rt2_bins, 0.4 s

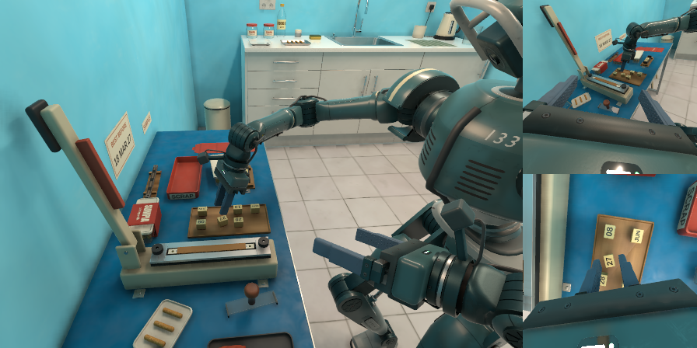R 567 -243 811, 33 8 -94, 24 -97 0, 32. L 419 124 1013, 50 -83 -25, -83 -39 -39, 110. Camera 619 391 1333, -21 -81 -55, -97 24 2

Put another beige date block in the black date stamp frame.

0 126 131 109 128 128 126 181 128 128 128 128 128 128 0
